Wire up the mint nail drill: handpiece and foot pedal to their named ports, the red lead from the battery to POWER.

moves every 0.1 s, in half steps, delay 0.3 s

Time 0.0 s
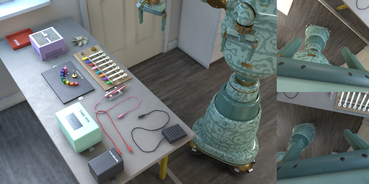C546 R517705563500600500414500551110e528675630 L604705509499600501414499551110e669643476

hold
B501499500
B504498500
R500500500 L500500500 B508496500
B512494500
B515492500
B519491500
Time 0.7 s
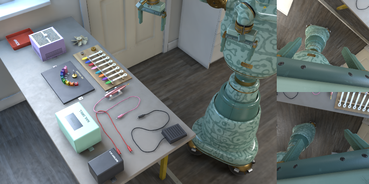C546 R516705563500600500414500551110e527675630 L603705508499600501414499551110e669643475

B522489499
B525487499
B526486500
B528486500
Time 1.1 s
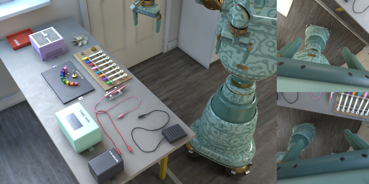C546 R509705558500600500414500551110e522675626 L597705504499600501414499551110e663643471

B530485500
B530484499
B530484500
B530485500
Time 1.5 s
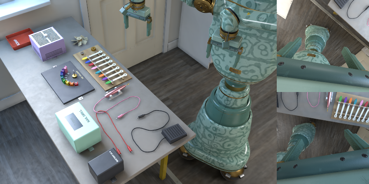C546 R498705552500600500414500551110e511675620 L585705497499600501414499552110e652643465

B529485500
B527486499
B526487499
L501498503 B523488500
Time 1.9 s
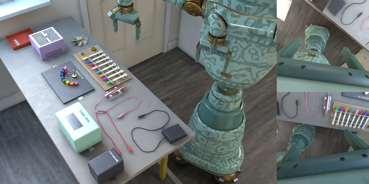C546 R485705544500600500414500551110e498675612 L573705490500600501414499552110e639643457

B520490500
B517492500
B514493500
B510495500
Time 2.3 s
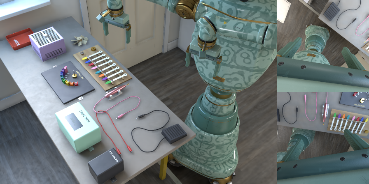C546 R475705538500600500414500551110e488675606 L562705483500600501414499552110e628643451

B506497500
hold
hold
hold
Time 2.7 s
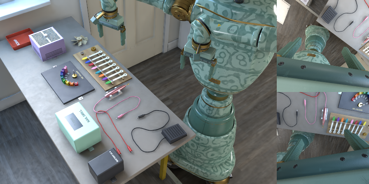C546 R470705535500600500414500551110e482675602 L557705480500600501414499552110e623643447

R500504500 L500506500
R498518499e497526495 L498518499e501502504
R500534500e494550492 L501534498e500512506
R500548500e494562492 L501546498e499526502
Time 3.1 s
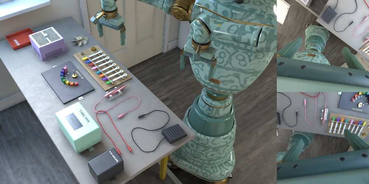C546 R470705535500600500414500551110e482675602 L558705480499600501414499552110e622643447

R499554497e495560494 L501554498e496532499
R501554498e497556497 L500554500e495534496
R502546501e497550497 L500544500e495534496
R502538501e497546497 L502538501503500499500e495530494
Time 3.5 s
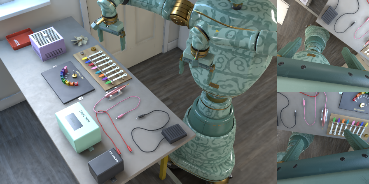C546 R470713534500600500414500551110e481684601 L557713480499600501414499552110e622647447

R502536501e497544495 L502538501e497530497
R500536500e497544497 L502538501500500500500e497530497
R499536502e497542497 L501534503e497530497
R501536503e499540497 L501532503e497528497
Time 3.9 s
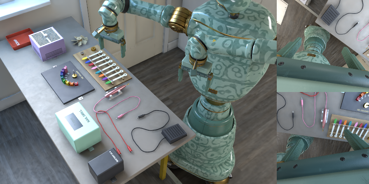C546 R470723534500600500414500551110e480695601 L557723480500600502414499552110e621654446

R503530503e499536497 L501528503e498524499
R501516503e499526497 L501518503e501514503
R501502503e499508497 L501504503
Re500498500 L502498501497500501500
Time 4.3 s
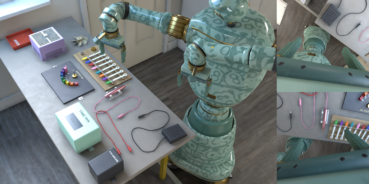C546 R470731534500600500414500551110e480704600 L557731480500600501414499552110e620660445

Re500498500
Re500500500 L502502501500500500500
Re500500500
hold
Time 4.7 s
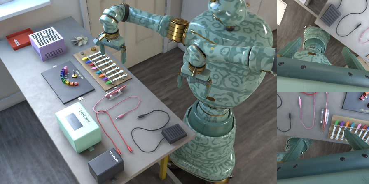C546 R470732535500600500414500551110e480707600 L558732480499600500414499552110e620661446

hold
R504512489497502501482
R508528475497506503465
R514550456494510505500 L500500500
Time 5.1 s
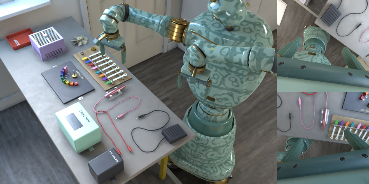C546 R470732535500600500414500551110e480707600 L558732480499600501414499552110e620661446

R518566441492514506482
R521576433491516508500
R519578431491516508483
R519578431489516507500
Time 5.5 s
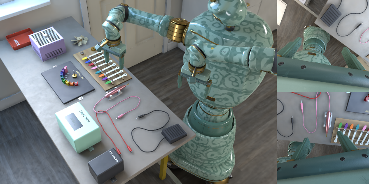C546 R472740528498600497417500556061e479707599 L557732480499600501414499552110e620661446

R521578431489516509490
R521578431489516509500
R518580434489516509500
R515584446489516507500
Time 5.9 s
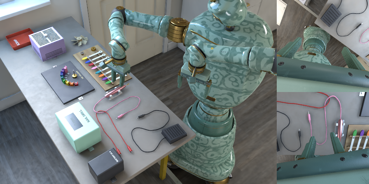C546 R476757513492599492425499566030e476707591 L557732480500600501414499552110e620661446

R514584456489514507500e489516453
R509568471492512506500e493510460
R505548483494508505500e497514476
R502524492497504503500e499512491
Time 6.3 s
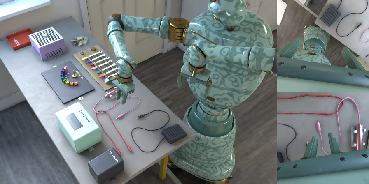C546 R479775500485598487433500574030e472709579 L557732480499600501414499552110e620661446

Re499500496
hold
hold
R498514499500500500491
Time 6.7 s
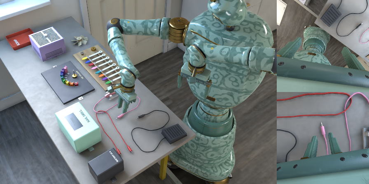C546 R480784497482597485437500577030e471712573 L557732480500600501414499552110e620661446

R494530498
R491542495
R492542493500498500500
R493534496
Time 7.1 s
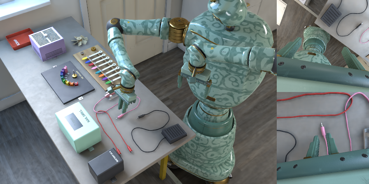C546 R480786497481597485437500577021e471712573 L557732480499600501414499552110e620661446

R497522497
R498510499
hold
hold
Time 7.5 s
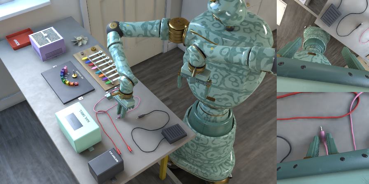C546 R478794496482597485436500577021e470715570 L557732480499600501414499552110e620661446

R502498501500500500479
hold
hold
hold
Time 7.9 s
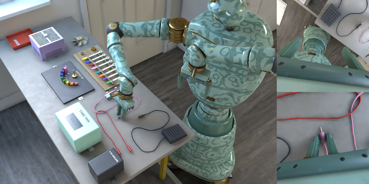C546 R478795496482597485436500577020e470715570 L557732480499600501414499552110e620661446

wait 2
R499488497
R497474495
R495458488500502500500
R491450476
R482458457500504500500
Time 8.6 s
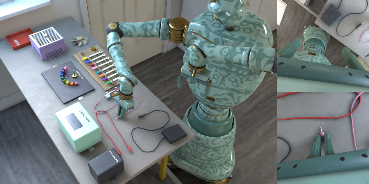C546 R478794495482597485436500577010e470715570 L557732480500600501414499552110e620661446

R473472439500506500500
R465486429
R464496426499504502500
R464506441
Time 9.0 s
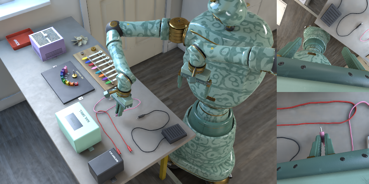C546 R476785490482597485437500578010e470712566 L557732480499600501414499552110e620661446

R465512458497502501500
R473512473497502501500
R483510486
R493506496
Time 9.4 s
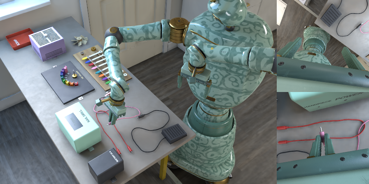C546 R468784475481597486440500580010e470713553 L557732480499600501414499552110e620661446

R498502499500500500500
hold
hold
R493500502
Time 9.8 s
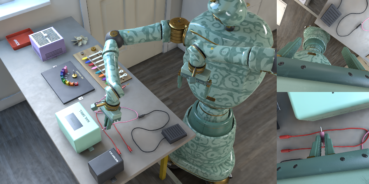C546 R464786471481597485441500580010e471714550 L557732480499600501414499552110e620661446

R486500504
R482500503
R483500501
R486500498
